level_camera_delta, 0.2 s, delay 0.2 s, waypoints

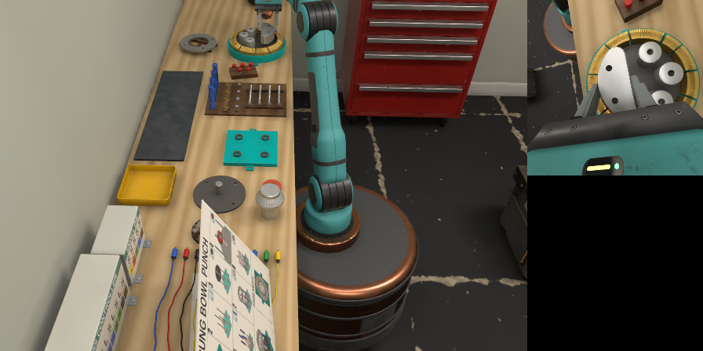R 26 972 1986, -1 82 -57, -100 0 3, 54. Camera 1061, 1 67 74, 100 -1 0

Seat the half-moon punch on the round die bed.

R500502500499500500490
